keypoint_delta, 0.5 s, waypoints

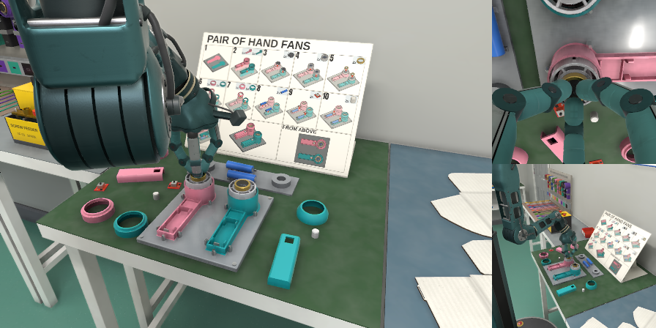R -96 344 561, 1 100 1, -80 2 -60, 6, tips 0 -12 153, 10 6 152, -10 6 152. Base. Camera 422, 0 51 86, 100 0 0

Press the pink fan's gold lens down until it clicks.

R501517501501501500494500495t500500500i501500501m500501501 B500500500
